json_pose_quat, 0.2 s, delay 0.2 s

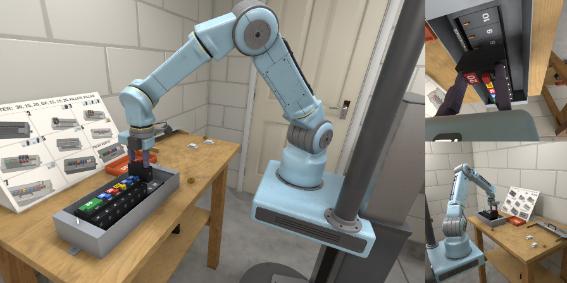R 500 311 1021, 0 -1 -100, -100 1 0, 43. Camera 104 747 1325, 35 -86 -37, -91 -40 6
{"arm": {"position": [0.500, 0.311, 1.021], "rotation": [0.003, 0.705, -0.709, 0.003], "gripper": 0.043}}

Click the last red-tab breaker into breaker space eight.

{"arm": {"position": [0.500, 0.312, 0.990], "rotation": [0.007, 0.705, -0.709, 0.005], "gripper": 0.033}}
